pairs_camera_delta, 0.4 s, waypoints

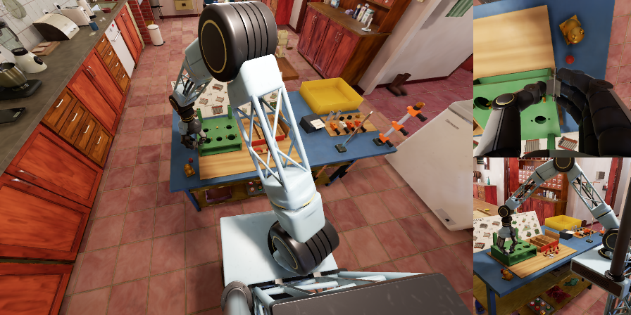R -236 -87 929, 1 58 82, -100 0 1, 19, tips 0 -22 175, 30 19 178, 0 20 178, -30 21 177. Base. Camera 860, 0 -57 -82

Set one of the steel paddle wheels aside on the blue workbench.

position x=-87 y=-7 z=+55 rotation rx=+0.5 ry=+0.4 rz=+0.7 grip=-1 thumb thumb_x=+0 thumb_y=+0 thumb_z=+0 index index_x=+0 index_y=+1 index_z=+0 middle middle_x=+0 middle_y=-1 middle_z=+0 ring ring_x=+0 ring_y=+0 ring_z=+0 | base forward=+0 left=+0 turn_left=+0.0
